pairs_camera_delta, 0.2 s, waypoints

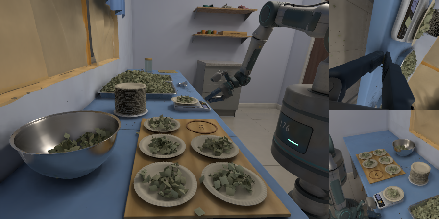R 272 -64 1176, -84 53 15, -55 -78 -30, 3. Base. Camera 342, 3 -94 -33

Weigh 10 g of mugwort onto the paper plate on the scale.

position x=-15 y=-10 z=-3 rotation rx=+0.0 ry=-0.2 rz=+0.3 grip=+3 | base forward=+0 left=-1 turn_left=+0.0
